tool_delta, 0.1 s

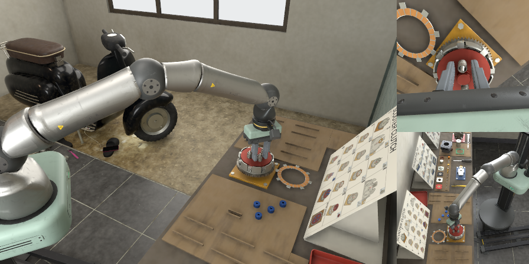R 187 636 797, 0 100 0, -96 0 -28, 28. Base. Camera 1506, -2 56 83, 100 3 0

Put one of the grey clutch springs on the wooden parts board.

R500500500500500500482 B500500500
